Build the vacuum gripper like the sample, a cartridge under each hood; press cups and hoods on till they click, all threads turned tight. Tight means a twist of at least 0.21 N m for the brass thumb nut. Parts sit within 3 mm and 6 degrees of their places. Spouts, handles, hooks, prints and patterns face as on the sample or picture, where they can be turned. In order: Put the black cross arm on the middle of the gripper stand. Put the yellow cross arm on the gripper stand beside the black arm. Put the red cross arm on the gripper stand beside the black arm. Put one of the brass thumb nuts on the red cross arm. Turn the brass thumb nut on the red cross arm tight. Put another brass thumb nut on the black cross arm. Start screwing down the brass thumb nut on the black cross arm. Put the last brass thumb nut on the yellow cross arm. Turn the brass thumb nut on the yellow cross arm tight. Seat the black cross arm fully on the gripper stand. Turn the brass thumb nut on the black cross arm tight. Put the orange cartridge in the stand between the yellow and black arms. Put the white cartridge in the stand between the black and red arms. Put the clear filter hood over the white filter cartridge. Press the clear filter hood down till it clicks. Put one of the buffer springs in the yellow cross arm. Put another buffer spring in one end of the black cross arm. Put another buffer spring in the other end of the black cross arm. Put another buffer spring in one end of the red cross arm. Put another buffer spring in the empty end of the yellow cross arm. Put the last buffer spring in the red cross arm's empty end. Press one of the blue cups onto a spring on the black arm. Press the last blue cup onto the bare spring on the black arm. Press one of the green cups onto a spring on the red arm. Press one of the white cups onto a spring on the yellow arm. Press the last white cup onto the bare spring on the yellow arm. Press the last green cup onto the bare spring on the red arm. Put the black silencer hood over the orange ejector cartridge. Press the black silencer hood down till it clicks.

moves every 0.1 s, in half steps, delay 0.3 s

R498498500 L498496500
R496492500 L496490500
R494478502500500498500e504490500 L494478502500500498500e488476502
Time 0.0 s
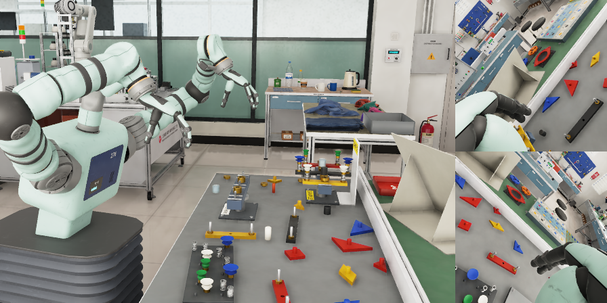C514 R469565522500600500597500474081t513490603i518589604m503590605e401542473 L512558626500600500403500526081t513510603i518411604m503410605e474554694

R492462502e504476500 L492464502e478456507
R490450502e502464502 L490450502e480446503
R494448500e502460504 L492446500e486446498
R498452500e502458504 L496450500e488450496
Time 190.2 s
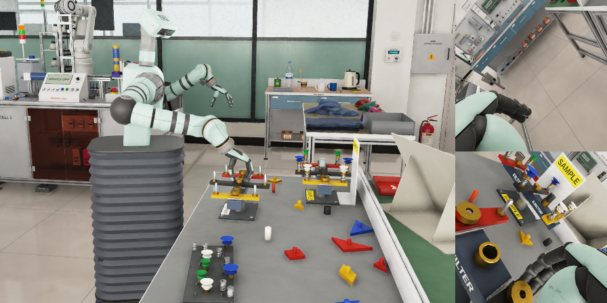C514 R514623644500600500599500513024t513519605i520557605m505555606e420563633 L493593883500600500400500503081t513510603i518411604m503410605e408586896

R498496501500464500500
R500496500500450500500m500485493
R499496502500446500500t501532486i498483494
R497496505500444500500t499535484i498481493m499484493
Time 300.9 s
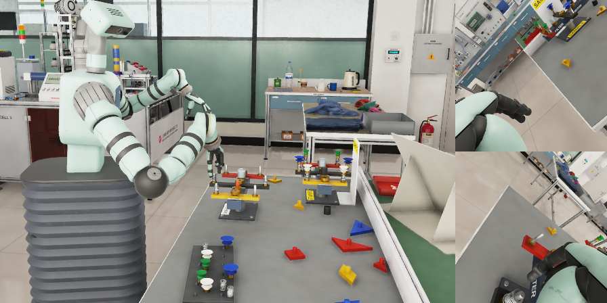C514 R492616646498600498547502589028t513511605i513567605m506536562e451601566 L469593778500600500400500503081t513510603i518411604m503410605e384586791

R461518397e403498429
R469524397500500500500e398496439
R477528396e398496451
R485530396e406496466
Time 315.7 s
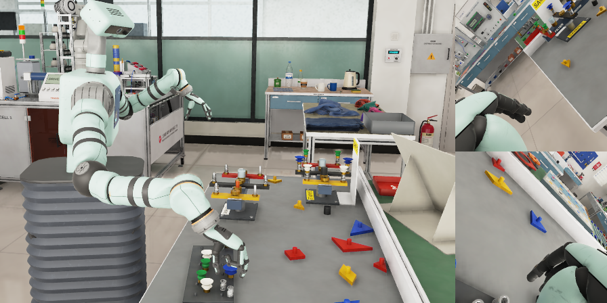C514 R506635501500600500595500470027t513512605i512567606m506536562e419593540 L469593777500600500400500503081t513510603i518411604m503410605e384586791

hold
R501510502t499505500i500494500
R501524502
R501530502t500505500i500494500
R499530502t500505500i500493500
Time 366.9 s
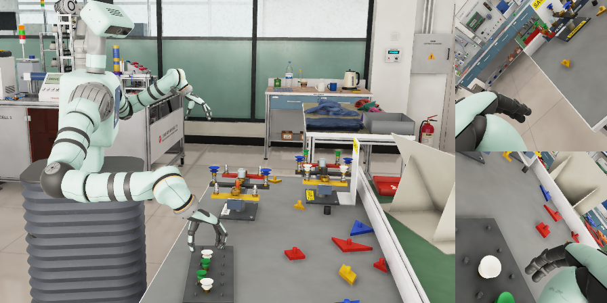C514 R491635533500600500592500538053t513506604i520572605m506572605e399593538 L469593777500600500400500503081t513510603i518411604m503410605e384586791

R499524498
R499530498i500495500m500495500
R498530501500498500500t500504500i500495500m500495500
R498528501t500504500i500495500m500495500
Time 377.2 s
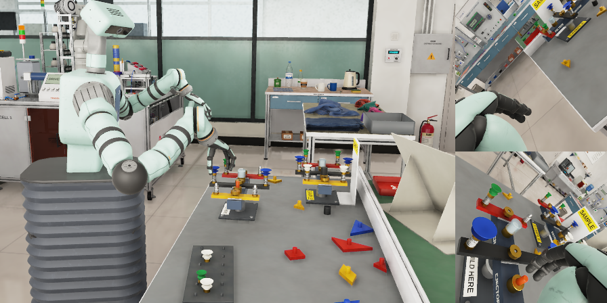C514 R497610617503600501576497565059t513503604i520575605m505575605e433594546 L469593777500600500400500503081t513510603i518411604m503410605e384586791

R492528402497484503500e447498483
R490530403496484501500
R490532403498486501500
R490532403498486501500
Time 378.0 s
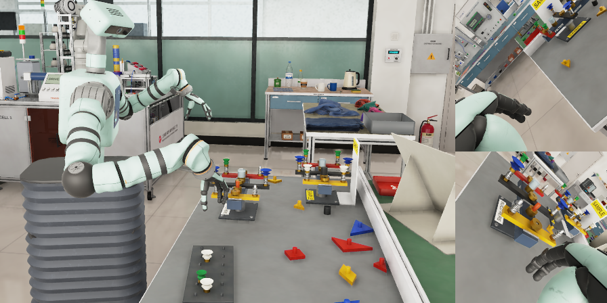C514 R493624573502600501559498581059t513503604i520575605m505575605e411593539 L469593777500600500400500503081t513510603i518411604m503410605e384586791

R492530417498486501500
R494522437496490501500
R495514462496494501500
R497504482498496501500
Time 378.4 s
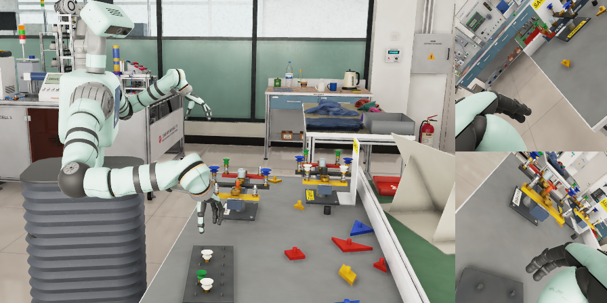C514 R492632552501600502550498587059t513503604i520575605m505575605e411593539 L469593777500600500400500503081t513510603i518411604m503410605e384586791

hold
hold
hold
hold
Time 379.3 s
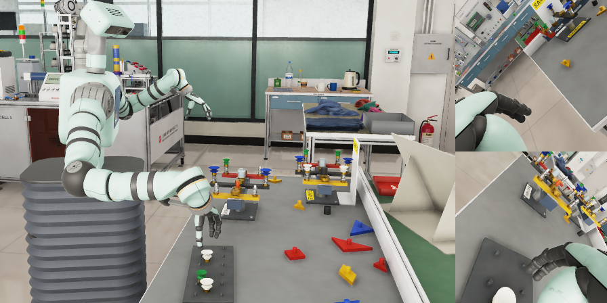C514 R491635545500600500546500589059t513503604i520575605m505575605e413592539 L469593777500600500400500503081t513510603i518411604m503410605e384586791

R498510501t500507500i500494500m500495500
R499524502
R498532501i500494500m500495500
R496532501t500505500i500495500m500495500
R498526501t500505500i500495500m500495500
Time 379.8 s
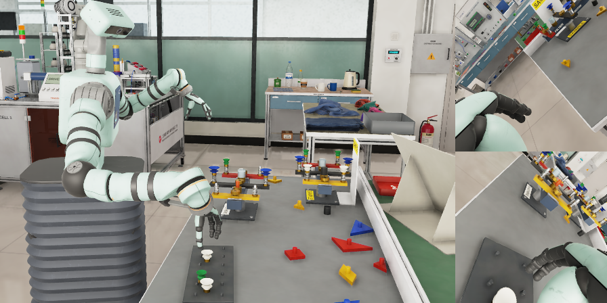C514 R491637545500600500546500589055t513505604i520572605m505573605e413594539 L469593777500600500400500503081t513510603i518411604m503410605e384586791

R498520501i500495500m500495500
R498510501t500504500i500495500m500495500
Rt500504500i500495500m500495500
Rt500504500i500495500m500495500
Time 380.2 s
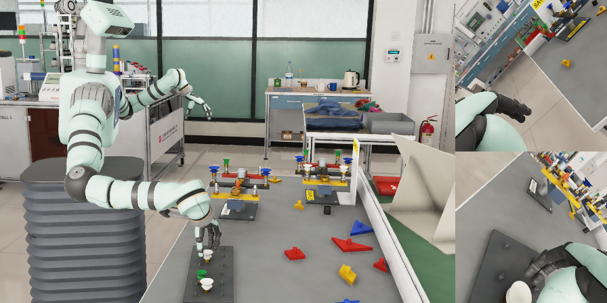C514 R491644545500600500546500589042t513512604i520566605m505567605e413597542 L469593777500600500400500503081t513510603i518411604m503410605e384586791

Rt500504500i500496500m500495500
Rt500504500i500496500m500495500
Ri500496500m500495500
Rt500504500i500496500m501495500
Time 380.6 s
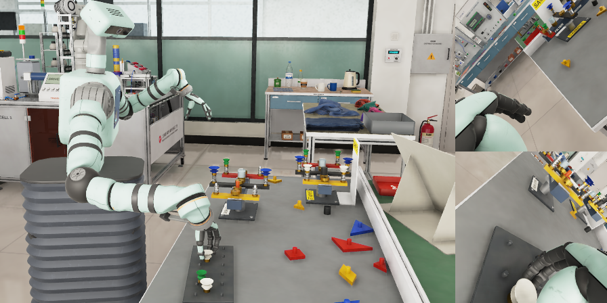C514 R491645545500600500546500589032t513516604i520560605m505561605e413597542 L469593777500600500400500503081t513510603i518411604m503410605e384586791

Rt500504500i500496500m501495500
Ri500496500m500495500
R498494501t500504500i500495500m500495500
R498478501t500499500i500501500m500495500
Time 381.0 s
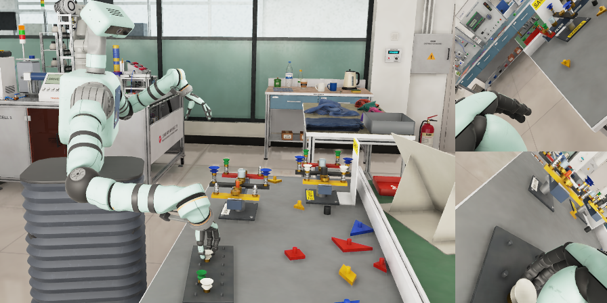C514 R491645545500600500546500589023t513520604i520556605m505555605e413597542 L469593777500600500400500503081t513510603i518411604m503410605e384586791

R499460504t500503499i500499499m500499499
R499438523t500510498i499496499m500497498
R499424544501500498500t501513497i499494499m499497498
R501428566t501509498i499496499e493484492
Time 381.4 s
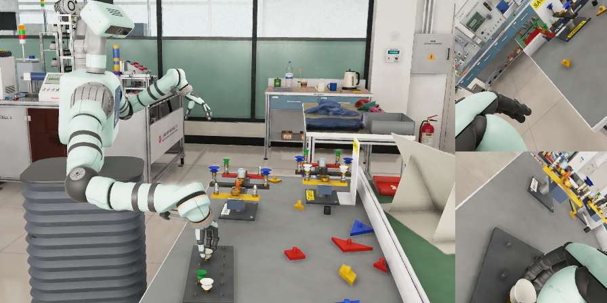C514 R491642545500600500546500589020t513520605i520554605m506551606e413595540 L469593777500600500400500503081t513510603i518411604m503410605e384586791

R502440583504500499500t501509497i499495498
R502448589t501510497i499494498m500495498
R502454591504500499500t501511497i499493498
R504458595t501512497i499493498m500494498
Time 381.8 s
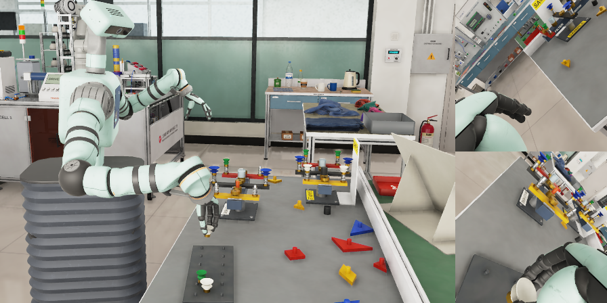C514 R492627557501600500546499589015t513524604i520553605m505550605e411591538 L469593777500600500400500503081t513510603i518411604m503410605e384586791

R502460598503500497500i499493498e529502506
R502462598505500496500t501513497i499492498m500493498
R505464599m500493497
R504468597504500499500
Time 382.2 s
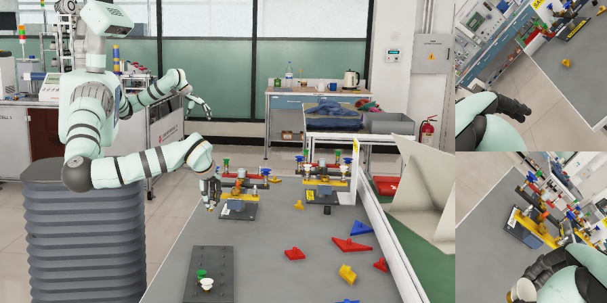C514 R493619575502600501546498589013t513525603i520552605m505550605e414589537 L469593777500600500400500503081t513510603i518411604m503410605e384586791

R502472598e554506519
R502476598503500497500e556512527
R502482591e555514529
R503492566504500499500e539514526
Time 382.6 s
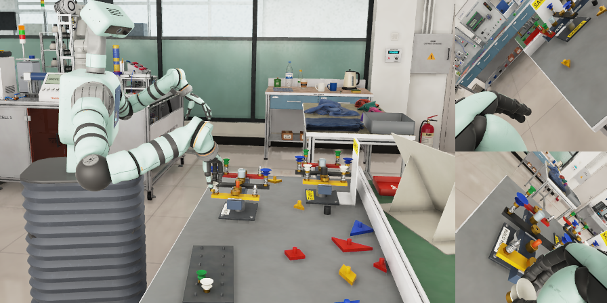C514 R494611599503600503546496588012t513526604i520551605m506549605e426589540 L469593777500600500400500503081t513510603i518411604m503410605e384586791

R502502541
R499502519
hold
Rt500514496i499492498m499493497
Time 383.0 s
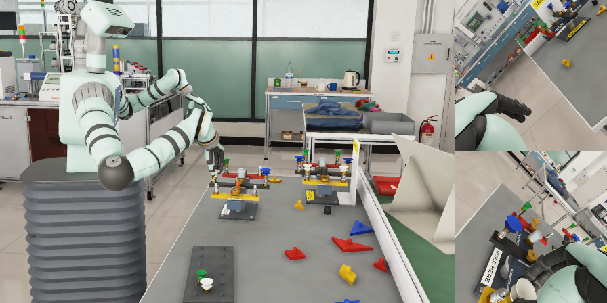C514 R495609616504600504547494588011t513526604i520551605m506549605e435591545 L469593778500600500400500503081t513510603i518411604m503410605e384586791

hold
hold
hold
R499500498501500498500
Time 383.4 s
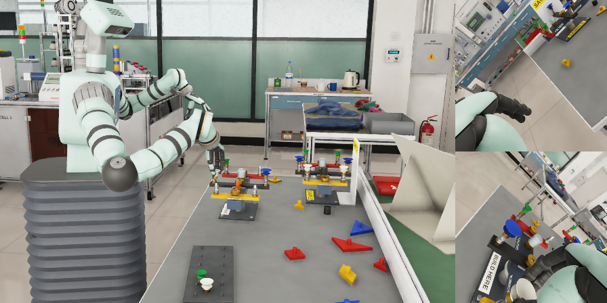C514 R495609617504600505546493588011t513526604i520551605m505549605e435591546 L469593777500600500400500503081t513510603i518411604m503410605e384586791

R499504498501500496500
R499504498499500496500
R500506500499500496500
R498506501t502508498i499494498m500495498
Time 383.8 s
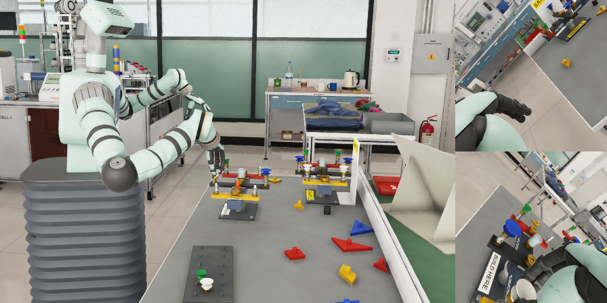C514 R495609617505600506546493588010t512527604i520550605m505548605e435592546 L469593778500600500400500503081t513510603i518411604m503410605e384586791

R498506499
R498506499
R498508499m500496498
R499508498
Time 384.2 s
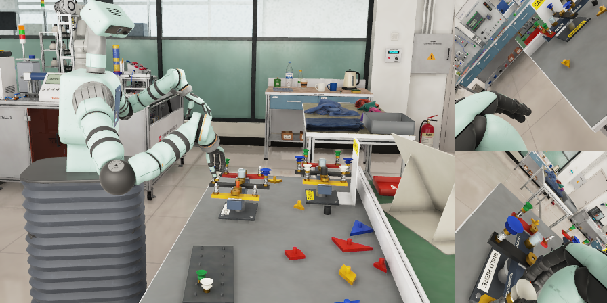C514 R495611617507600505546492588010t512526604i520550605m505548605e433594546 L469593777500600500400500503081t513510603i518411604m503410605e384586791

R500506500
R498506501t501510497
R498510499t501512496i499493498m500495498
Rt502514495
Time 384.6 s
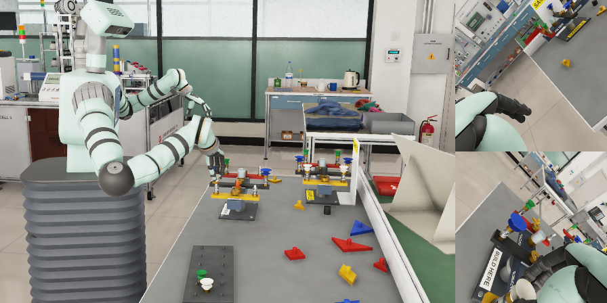C514 R495613617508600505546492588011t513526604i520550605m505548605e433595547 L469593777500600500400500503081t513510603i518411604m503410605e384586791

R499498498i498492497m500494498
hold
hold
hold
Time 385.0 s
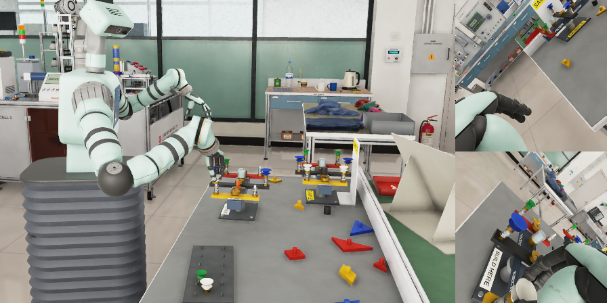C514 R495614617508600505546492588011t512526604i521551605m506548605e432595547 L469593778500600500400500503081t513510603i518411604m503410605e384586791

hold
hold
R498502501t503516495i498489496m499494497
R496508501t503517495
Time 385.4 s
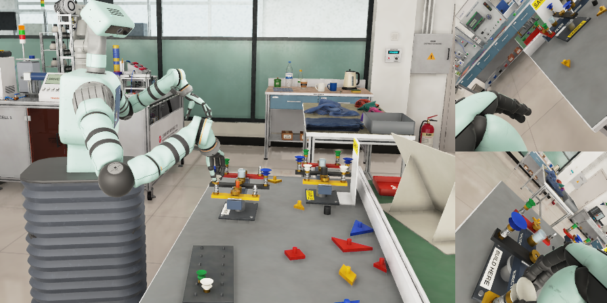C514 R495614617508600505546492588012t512525604i520552605m506548605e432595547 L469593777500600500400500503081t513510603i518411604m503410605e384586791

R496512499t503518495m499493497
R498512499t503519494i498488496
R498518501t504522492i498487495m500492496
R499522498t504524491i498485495m500491496
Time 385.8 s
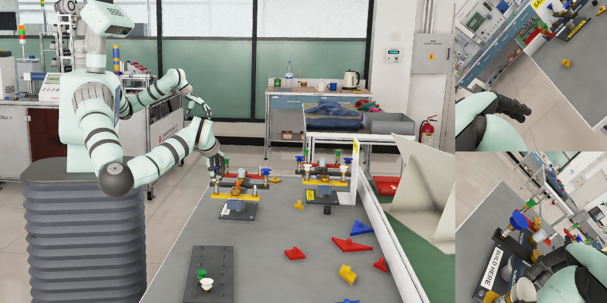C514 R495615617508600505546492588012t512525604i520552605m505548605e432595547 L469593777500600500400500503081t513510603i518411604m503410605e384586791

R499522498t504526490i498486495m500489494
hold
hold
R498508501t502513496i499493498m499494497
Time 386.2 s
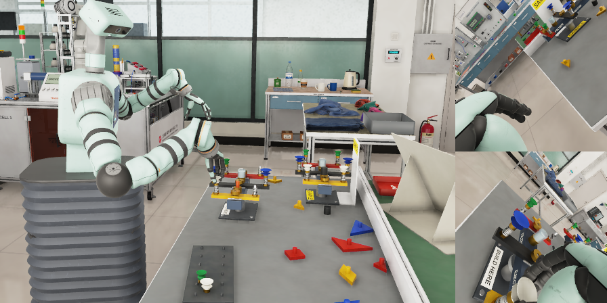C514 R495615617508600505546492588012t512525603i520551605m505548604e432596547 L469593778500600500400500503081t513510603i518411604m503410605e384586791

R496498501t499500500i500499500m499500500
R496496501t500499500i500501500m499501500
Rt500499500i499501500m500502500
Rt500499500i499502500m500503500
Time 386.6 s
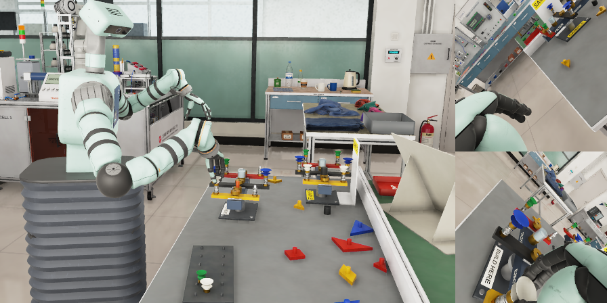C514 R495615617508600505546492588013t512525604i521552605m506549605e432595547 L469593777500600500400500503081t513510603i518411604m503410605e384586791

R498494501t500498500i500502500m500503500
R498478501t501491500i500510499m500513500
R498462492t502484500i500516500m500521500
R497458461500508500500t502477499i500521499m500527498e489474478
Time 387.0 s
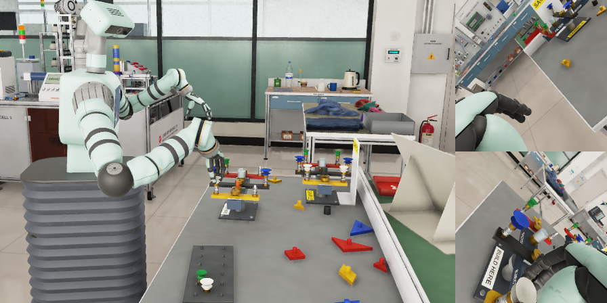C514 R495615617508600505546492588017t511522604i520554605m505550605e432595547 L469593777500600500400500503081t513510603i518411604m503410605e384586791

R497468428501518502500t501484500i500515500m500517500
R495486407501522502500t500494500i500507500m500506500
R497504399501522502500t500502500e436488473
R497514399499522504500e438498483
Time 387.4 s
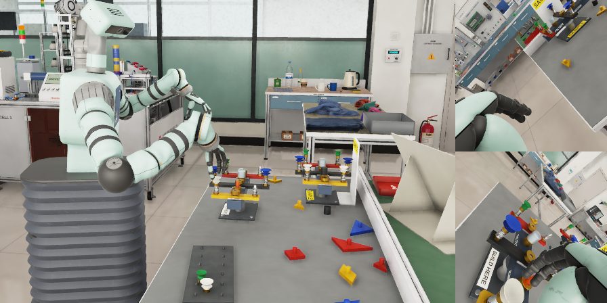C514 R495609614507600505548492587048t513508604i520569605m505570605e432591544 L469593778500600500400500503081t513510603i518411604m503410605e384586791

R497518399499522504500t500502500e444500488
R499522400499522502500i500499500m500499500e447504491
R499524400499522502500e453506495
R497524399499522502500e460506498
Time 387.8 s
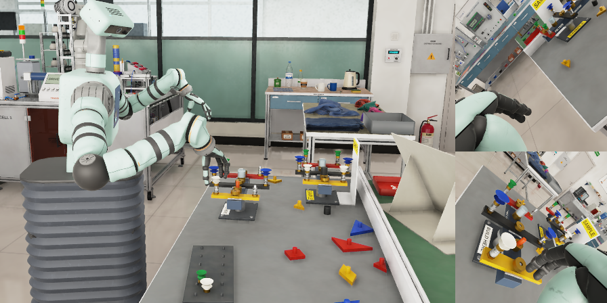C514 R494609590506600504564493576060t513503604i520576605m505576605e415588537 L469593777500600500400500503081t513510603i518411604m503410605e384586791

R495526399497522503500e465506500
R495528401497524503500
R497528401499524502500
R497530401499522502500
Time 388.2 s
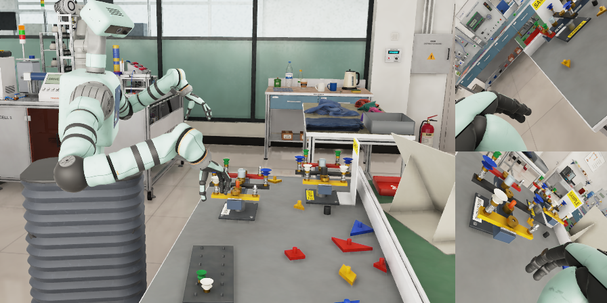C514 R494615568504600504576494565059t513504604i520575605m505575605e406589536 L469593777500600500400500503081t513510603i518411604m503410605e384586791

R497530401497522503500
R497530401497522503500e499510504
R497530401496522501500
R496530403496524501500
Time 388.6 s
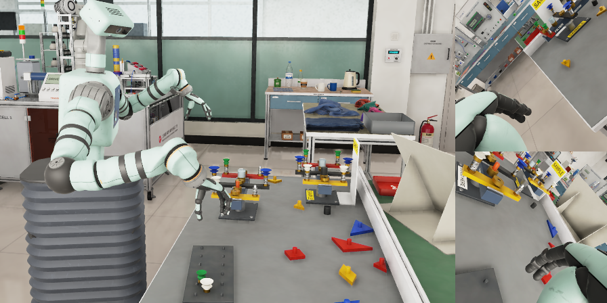C514 R494620548503600503585496553059t513504604i520575605m505575605e403590536 L469593777500600500400500503081t513510603i518411604m503410605e384586791

R496530403497524503500
R496532405499522502500
R497528413499520502500
R497520436496514501500
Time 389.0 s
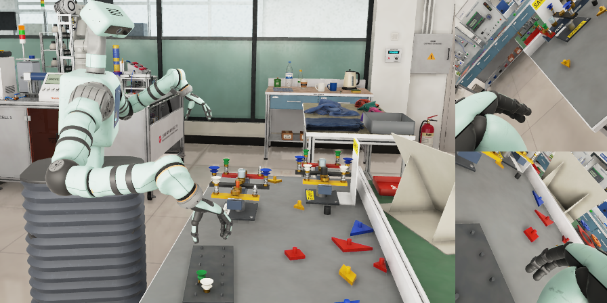C514 R493628524502600502594498535059t513504604i520575605m505575605e405591537 L469593777500600500400500503081t513510603i518411604m503410605e384586791

R499512461496510501500
R499506482
hold
hold
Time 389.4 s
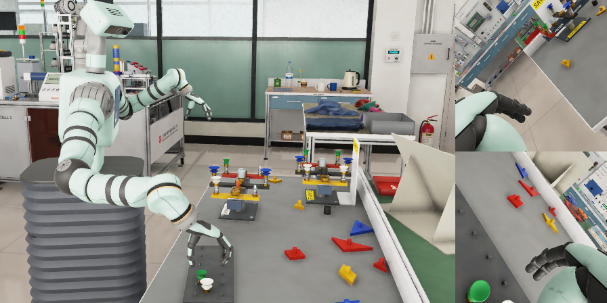C514 R493634507500600501597499523059t513504604i520575605m505575605e410590537 L469593777500600500400500503081t513510603i518411604m503410605e384586791

hold
R497512503t500506500i500495500m500495500
R495526504
R497530503t500506500i500495500m500495500
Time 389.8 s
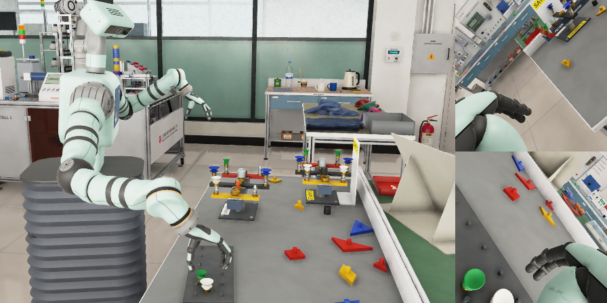C514 R493634506500600500598500522059t513504604i520575605m505575605e410590537 L469593777500600500400500503081t513510603i518411604m503410605e384586791

R498530501t500505500i500495500m500495500
R496526501t500505500i500495500m500495500
R498520501i500495500m500495500
R498510501t500504500i500495500m500495500
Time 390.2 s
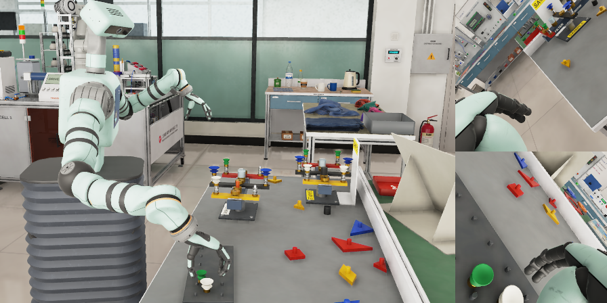C514 R493640506500600500598500522049t513509604i520570605m505570605e411594539 L469593777500600500400500503081t513510603i518411604m503410605e384586791

Rt500504500i500495500m500495500
Ri500495500m500495500
Rt500504500i500495500m500496500
Ri500495500m500496500
